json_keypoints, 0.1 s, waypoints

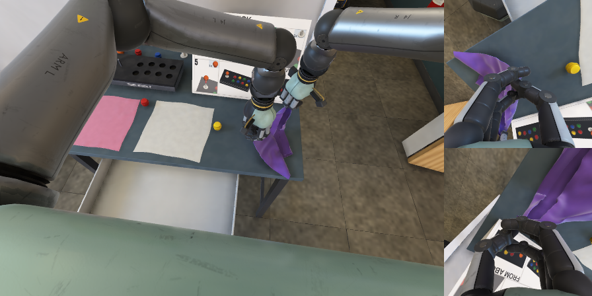R 667 -166 904, 20 1 -98, -68 72 -13, 0, tips 0 -7 143, 23 -14 125, 0 10 146, -23 -14 125. L 517 -42 902, 0 0 -100, 51 86 0, 0, tips 0 -4 139, 23 10 140, 0 -14 150, -23 10 140. Base. Head 8 60. Camera 123 8 1474, 49 7 -87, 14 -99 0
{"right": {"points": [642.9, -167.8, 1021.7, 673.7, -173.5, 905.4, 660.1, -159.0, 902.8], "thumb": [0.0, -6.9, 143.1], "index": [23.0, -14.4, 124.6], "middle": [0.0, 9.9, 146.0], "ring": [-23.0, -14.2, 124.6]}, "left": {"points": [517.4, -42.7, 1021.7, 522.1, -33.5, 901.7, 511.9, -50.7, 901.7], "thumb": [0.0, -3.8, 139.3], "index": [23.0, 10.2, 139.9], "middle": [0.0, -13.9, 150.2], "ring": [-23.0, 9.6, 140.3]}, "base": [0.0, 0.0, 0.000], "head": [0.139, 1.045]}

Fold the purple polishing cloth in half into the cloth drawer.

{"right": {"points": [632.6, -172.0, 1036.2, 662.5, -177.4, 919.7, 648.4, -163.4, 917.2], "thumb": [0.0, -2.3, 141.1], "index": [23.0, -14.0, 124.0], "middle": [0.0, 2.6, 143.0], "ring": [-23.0, -14.8, 124.3]}, "left": {"points": [515.8, -35.6, 1035.3, 521.1, -26.5, 915.4, 509.4, -42.7, 915.3], "thumb": [0.0, -16.7, 130.3], "index": [23.0, 10.3, 139.9], "middle": [0.0, 13.1, 138.2], "ring": [-23.0, 9.8, 139.8]}, "base": [0.1, -0.1, 0.000], "head": [0.137, 1.042]}
